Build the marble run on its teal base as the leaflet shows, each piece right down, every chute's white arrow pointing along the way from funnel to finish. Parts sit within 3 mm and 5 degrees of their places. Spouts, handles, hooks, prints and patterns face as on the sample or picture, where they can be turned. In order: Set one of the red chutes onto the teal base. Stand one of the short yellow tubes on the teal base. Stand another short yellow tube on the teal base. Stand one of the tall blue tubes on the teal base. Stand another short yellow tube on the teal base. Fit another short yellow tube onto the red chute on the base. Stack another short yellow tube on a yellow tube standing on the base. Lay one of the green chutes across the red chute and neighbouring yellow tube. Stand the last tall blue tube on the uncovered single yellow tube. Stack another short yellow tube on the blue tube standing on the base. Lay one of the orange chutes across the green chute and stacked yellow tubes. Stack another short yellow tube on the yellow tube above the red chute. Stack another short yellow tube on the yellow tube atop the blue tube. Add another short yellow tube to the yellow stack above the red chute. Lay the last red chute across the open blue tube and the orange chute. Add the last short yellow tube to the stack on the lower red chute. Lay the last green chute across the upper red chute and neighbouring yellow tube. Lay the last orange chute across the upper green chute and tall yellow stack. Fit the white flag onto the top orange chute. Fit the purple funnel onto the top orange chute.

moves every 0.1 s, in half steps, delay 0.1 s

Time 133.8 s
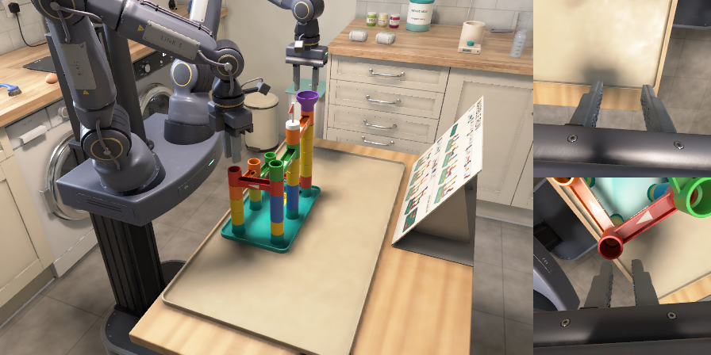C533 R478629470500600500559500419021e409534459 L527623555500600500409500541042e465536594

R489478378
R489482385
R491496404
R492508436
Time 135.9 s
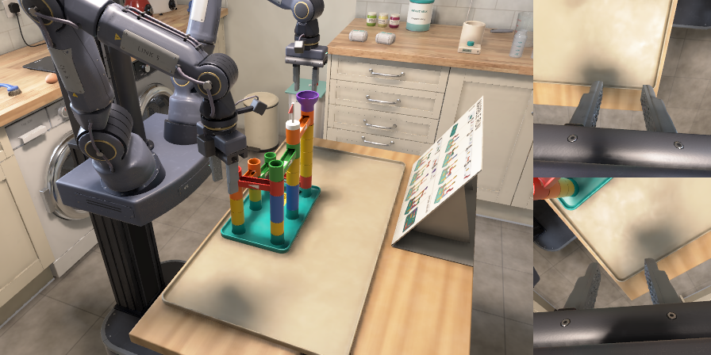C533 R475626438500600500559500420049e406535455 L527623555500600500409500540042e465536594

done
